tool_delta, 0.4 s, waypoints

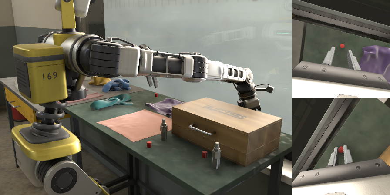R 445 429 1068, 33 94 -3, -7 0 -100, 16. L 36 375 1540, 24 95 20, 62 1 -79, 40. Base. Camera 1207, 0 28 96, 100 1 0

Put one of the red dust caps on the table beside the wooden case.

R508500478500500500484 L500500500 B500500500
